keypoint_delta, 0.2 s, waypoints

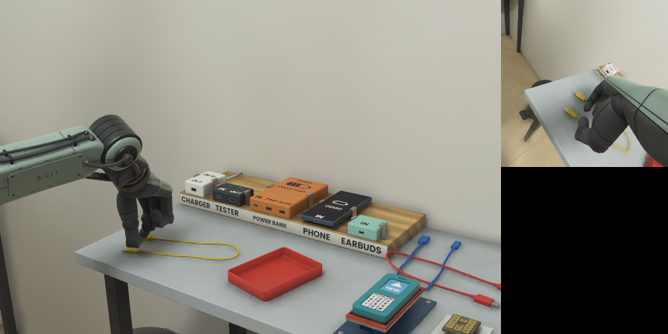R -217 518 1119, 0 100 0, 22 0 97, 6, tips 23 38 128, 24 74 130, 8 52 90, -13 48 80. Base. Camera 543, -1 32 95, 100 3 0

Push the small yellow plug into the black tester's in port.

R500506500499500496501500505t500500500i500500500m500500500r500499500 B500500500
